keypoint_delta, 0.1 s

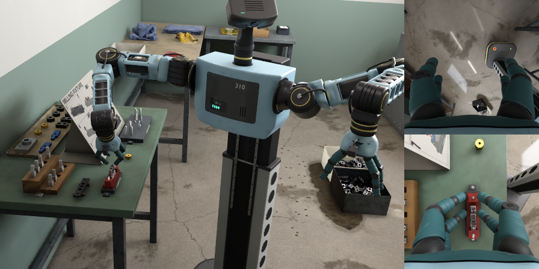R -290 772 1450, 3 88 48, 100 -1 -5, 19, tips 19 -18 131, 19 17 131, -19 18 131, -19 -17 131. L 408 548 973, 0 100 0, -84 0 54, 112, tips 19 66 131, 19 -66 131, -19 -66 131, -19 66 131. Base. Camera 867, 2 41 91, 100 -5 0

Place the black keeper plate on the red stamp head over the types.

R469477485490513474508514473t500492500i500508500m500508500r500492500 L500500500500500500500500500 B500500500
